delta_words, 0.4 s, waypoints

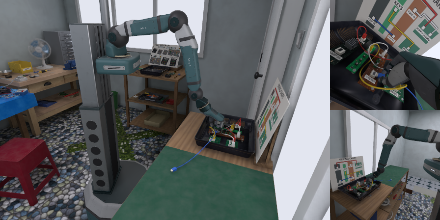R 293 533 902, 9 100 4, 89 -6 -46, 2, tips 14 36 124, 16 59 125, 7 45 63. Base. Camera 1358, 1 42 91, 100 -2 0

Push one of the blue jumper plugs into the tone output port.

R right 7 up 13 away 16 ccw 1 close 2t502506498i501493498m500500500 B500500500
